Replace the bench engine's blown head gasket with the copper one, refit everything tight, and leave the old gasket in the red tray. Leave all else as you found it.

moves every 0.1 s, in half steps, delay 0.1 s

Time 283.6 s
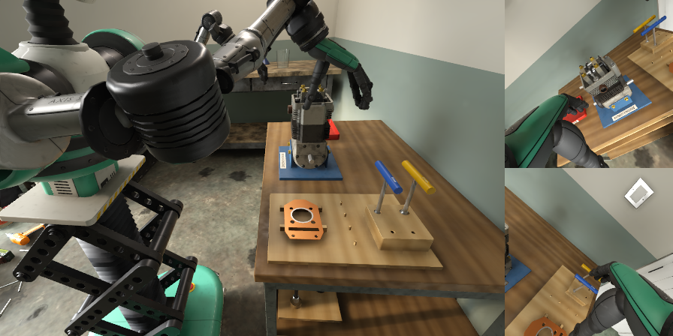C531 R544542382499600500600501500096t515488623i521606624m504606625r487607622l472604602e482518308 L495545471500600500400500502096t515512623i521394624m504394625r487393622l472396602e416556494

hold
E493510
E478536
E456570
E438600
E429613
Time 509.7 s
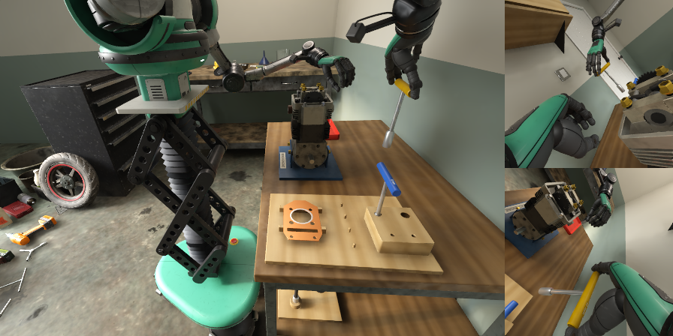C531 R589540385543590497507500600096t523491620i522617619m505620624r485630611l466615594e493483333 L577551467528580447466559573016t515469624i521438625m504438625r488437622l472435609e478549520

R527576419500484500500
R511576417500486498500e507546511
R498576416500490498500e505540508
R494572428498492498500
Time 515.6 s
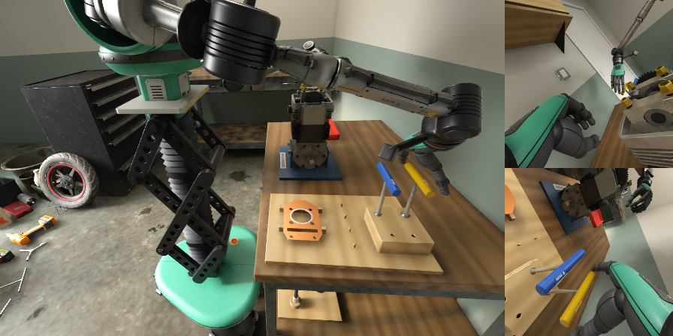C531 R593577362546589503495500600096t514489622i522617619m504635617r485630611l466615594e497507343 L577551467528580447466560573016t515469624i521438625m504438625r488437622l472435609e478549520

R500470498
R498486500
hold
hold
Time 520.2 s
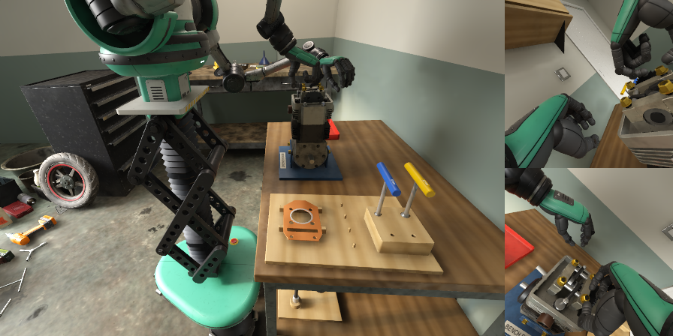C531 R542549450504600500600496498011t518529606i518566608m506544574r490540566l479539560e509470370 L577551467528580447466560573016t515469624i521438625m504438625r488437622l472435609e478550520

hold
R498510498t500503500i500496500
R496516498t500505500i501495500
R496516498498498500500i501495500
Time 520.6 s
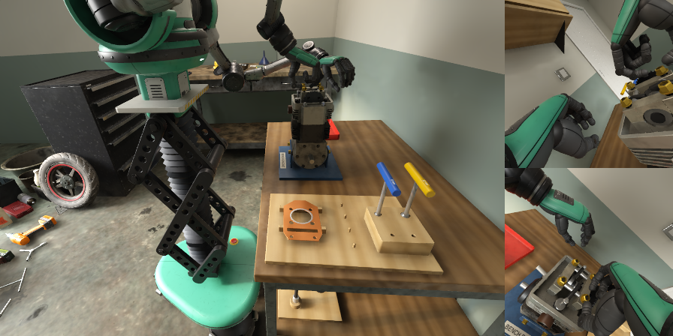C531 R542551450503600500600497499008t518530606i518564608m506544574r490540566l479539560e510472370 L576551468527580447466560573016t515469624i521438625m504438625r488437622l472435609e478549520

Ri500496500
R500500500500498500500t500499499i500498498l500500499
R502500500500498500500t500501499i500497498m500500498r500500498l500500498
R502500500500496500500t501503499i501496498m500500497r500500497
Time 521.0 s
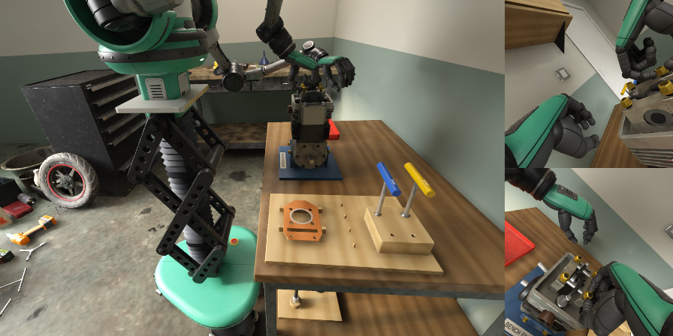C531 R541552450504600499600496500004t517533606i518560608m506544574r490540566l479539560e510472370 L576551467528580447466560573016t515469624i521438625m504438625r488437622l472435609e478549520

Rm500500497l501500498
R500500498500498500500m500500497r500501498l501500498
R500502500500494500500t500503499r500501498
R502500500500474500500
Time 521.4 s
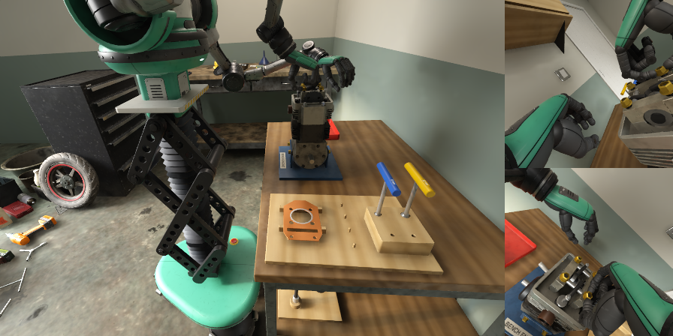C531 R541552450504600500600496502003t518533606i519559607m506544570r490540563l479540557e510472369 L576551467528580447466560573016t515469624i521438625m504438625r488437622l472435609e478549520

R502500500500450500500e488494457
R504500502500426500500
R504498502500412500500e479490442
R504500502500406502500
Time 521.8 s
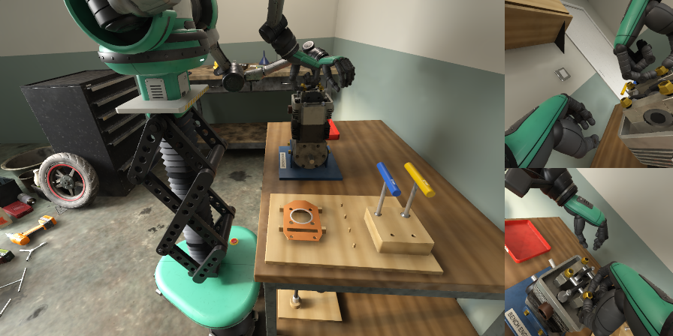C531 R542552450503600501592497539003t518533606i519559607m506544569r490541562l479539556e507470360 L576551467528580447466560573016t515469624i521438625m504438625r488437622l472435609e478549520

R502500502500408502500e482470474
R502500502502420502500t500503499i501496499l500500499e486458499
R502498502502436500500
R502498502502446498500e501524484
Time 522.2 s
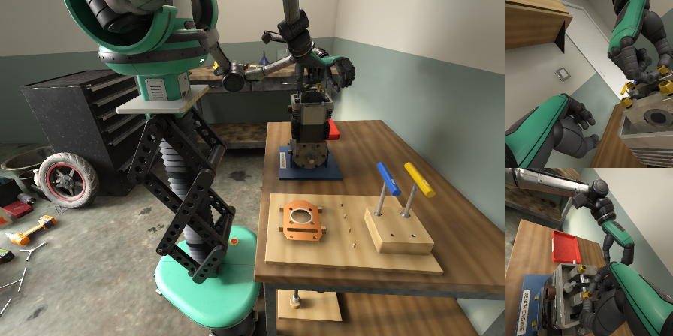C531 R542551451501600502560497580003t518534606i519559607m506544569r490541562l479540556e504465357 L577551467528580447466560573016t515469624i521438625m504438625r488437622l472435609e478549520

R502498502502448500500e507576465
R502498500500440500500i500497499m500500499r500500499e509616463 Le500498500
R500498500500430500500l500501499
R500498500502428500500m500500499
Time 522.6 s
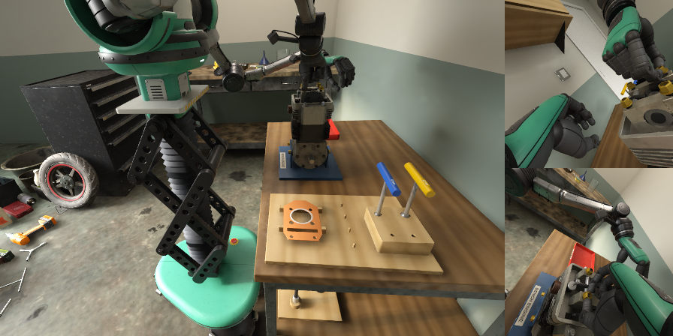C531 R543551451501600504526496597003t518533606i519559608m506544569r490541561l479540555e505477353 L576551467528580447466560573016t515469624i521438625m504438625r488437622l472435609e478549520

R500496500502434500500t500504498i501494497m500500498r500501499
R500494500500448500500t500505498m500500497r500501498l500501498
R500492500500462500500t500504498m500500497r500501497
R500490500500476500500t499503499i500495498m500501498
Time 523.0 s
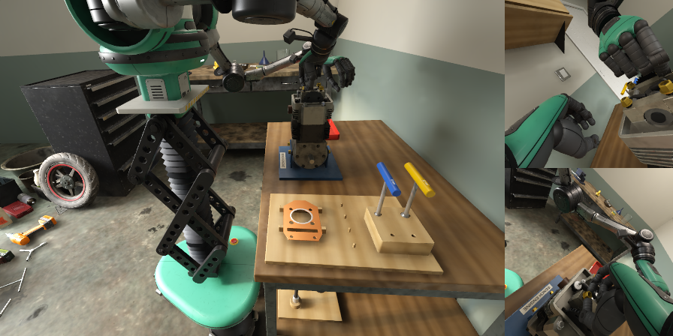C531 R542550452499600505479495598002t518534606i519559609m506544566r490542559l478541553e507491357 L577551468528580447466560573016t515469624i521438625m504438625r488437622l472435609e478549520

R500490498500486500500t499502499i500496498
R498488498m500500501r500500501l501499501
R498484500m500500502
R500486502m500500502r500500502
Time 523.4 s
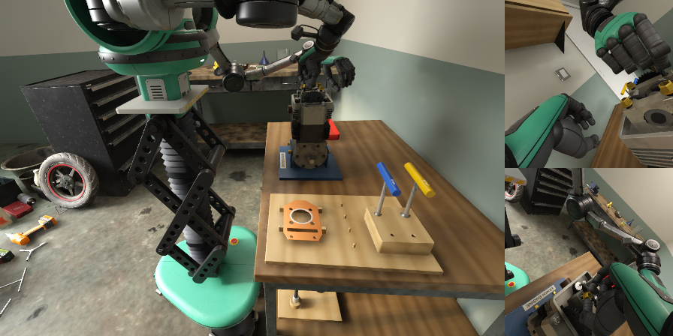C531 R542548451498600505470494595003t517533606i518559608m506544565r490542558l478541553e508491358 L577551467528580447466559573016t515469624i521438625m504438625r488437622l472435609e478549520

R500492502m500500502l500500501
hold
hold
R499500494t500502499m500500501r500499501l500500501e500490498
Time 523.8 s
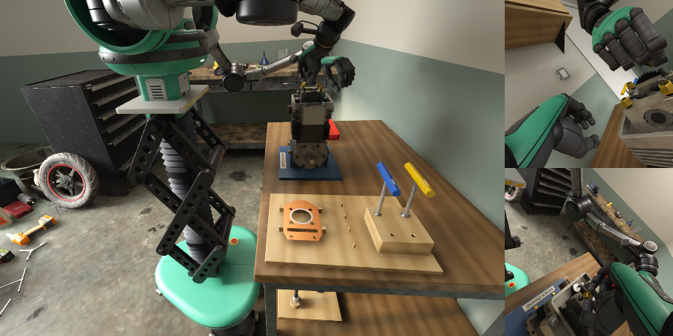C531 R542546452498600505471495595003t517533606i518559609m506544568r490542560l479540554e508490358 L577551467528580447466560573016t515469624i521438625m504438625r488437622l472435609e478549520

R504498476500510500500
R509496449500522498500i500497499
R517494418500536500500
R521494398500546500500
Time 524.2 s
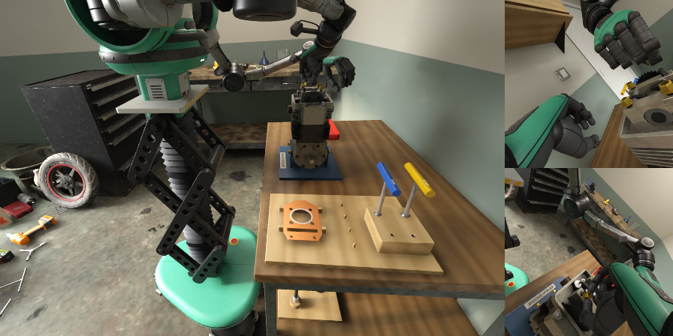C531 R543546447499600505477495597003t517533606i518559609m506544568r490541561l478540555e506488353 L577551468527580447466560573016t515469624i521438625m504438625r488437622l472435609e478549520

R524502387500552500500m500500501e442482411
R522518392500550500500r499500501l501499501e441488421
R520552412500544500500t500501499i500498498m500500501e453504444
R516584434498536500500m500500502r500500501e469522467
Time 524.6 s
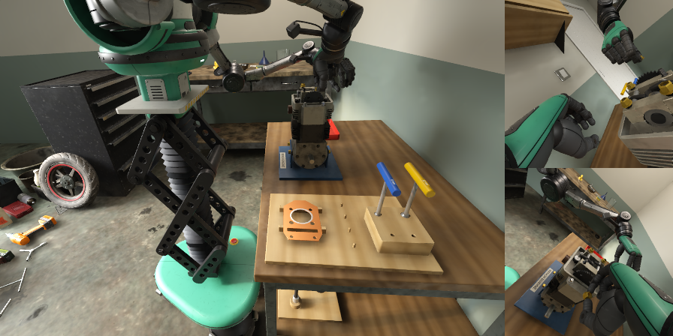C531 R549548424501600505514495599003t517533606i518559609m506544569r490541561l479540556e493487333 L576551467528580447466560573016t515469624i521438625m504438625r488437622l472435609e478550520

R514604451498530500500r500500501l500500501e482528484
R512610457500528500500t500502499i500497499m500500501e489534491
R512610459500528500500t501504498i501495498m500500498r500500499l500501499e491536495
R512610459500528500500m500500497r500500497l500501498e496538500
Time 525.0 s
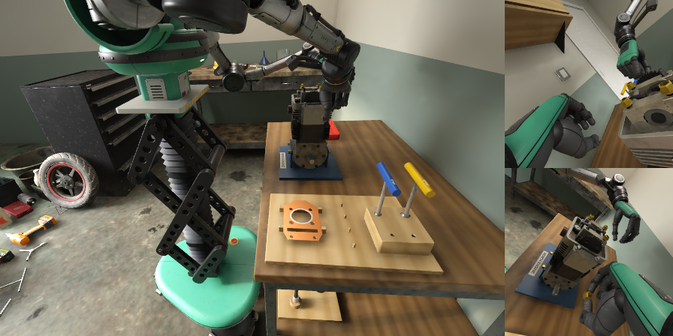C531 R551568414501600505535495594003t517533606i518559608m506544570r490541563l479540557e490493331 L577552468527580447466560573016t515469624i521438625m504438625r488437622l472435609e478549520

R512608459500526498500m500500497e498536504
R510610459500524498500t500504498m500500497r500501497l500501498
R508608455500520498500l500501498
R506606451m500501498
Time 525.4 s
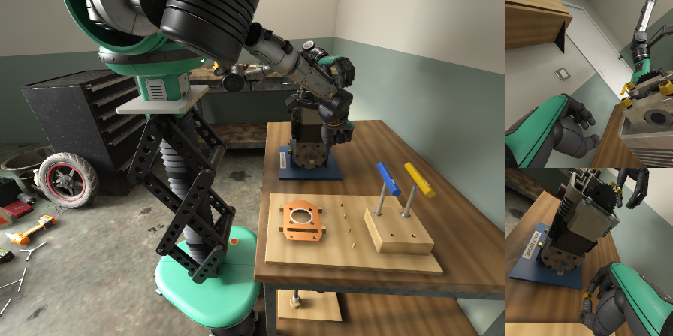C531 R554588407502600505549495587003t518533606i518559608m507544567r490541559l478541554e490499332 L577551467528580447466560573016t515469624i521438625m504438625r488437622l472435609e478549520

R501602448500498500500t500503499i501496498l501500499
R497594448500488500500
R495580462m500500501l501499500
R496562482500494498500r500500501l500499501
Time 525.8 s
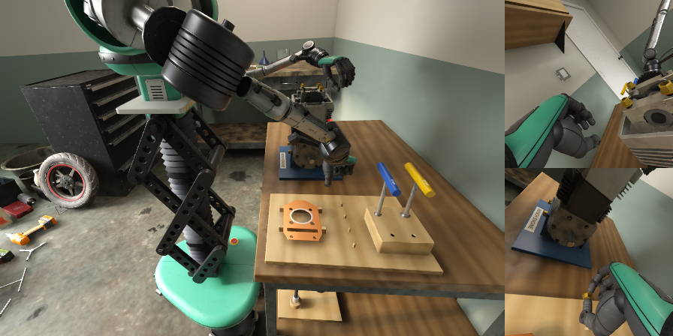C531 R554608397501600505551495586003t518533606i519559608m507545565r490542558l479541553e486514334 L577551467528580447466560573016t515469624i521438625m504438625r488437622l472435609e478549520

R500544498
R500528500i500497499m500499501l500500501
R500514500m500499502r500500501
hold
